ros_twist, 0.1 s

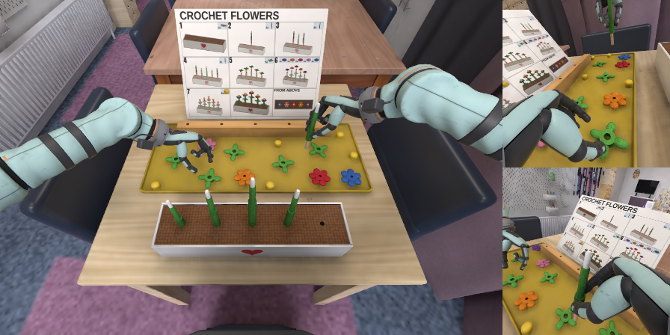R 567 -134 888, -19 54 -82, 94 33 0, 4, tips 13 26 104, 13 49 105, 6 37 55. L 556 125 779, -39 -36 -84, -68 74 0, 22, tips 13 -15 104, 13 -63 105, 6 -37 62. Base. Head 0 40. Camera 206 0 1253, 58 0 -81, 0 -100 0

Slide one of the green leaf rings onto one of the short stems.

right_twist: {linear: {x: -0.236, y: -0.025, z: 0.009}, angular: {x: -0.02, y: -0.01, z: 0.57}}
right_gripper: {position: 0.000}
right_thumb: {thumb_x: 0.000, thumb_y: 0.000, thumb_z: 0.000}
right_index: {index_x: 0.000, index_y: 0.000, index_z: 0.000}
right_middle: {middle_x: 0.000, middle_y: 0.000, middle_z: 0.000}
left_twist: {linear: {x: 0.000, y: 0.000, z: 0.000}, angular: {x: 0.00, y: 0.00, z: 0.00}}
left_gripper: {position: 0.022}
left_thumb: {thumb_x: 0.000, thumb_y: 0.000, thumb_z: 0.000}
left_index: {index_x: 0.000, index_y: 0.000, index_z: 0.000}
left_middle: {middle_x: 0.000, middle_y: 0.000, middle_z: 0.000}
cmd_vel: {linear: {x: 0.000, y: 0.000}, angular: {z: 0.00}}
head: {pan: 0.00, tilt: 0.00}
